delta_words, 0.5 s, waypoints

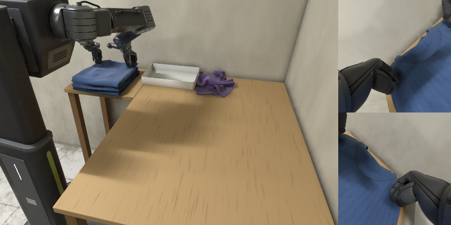R -237 539 1357, -2 100 -6, 24 6 97, 0, tips 13 35 102, 17 47 104, 4 49 104, -11 49 102, -23 51 92. L -425 540 1403, -1 100 -6, -24 -6 -97, 0, tips 13 -36 102, 17 -46 104, 3 -49 104, -10 -49 102, -23 -50 92. Base. Camera 612, 0 54 84, 100 0 0

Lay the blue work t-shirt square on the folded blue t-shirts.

R down 5 tipaway 0 open 5t500495502i500502501m500500501r500500500l500500500 L down 4 away 1 tipaway 0t501496499i500503499m500503499r500503500l500502500
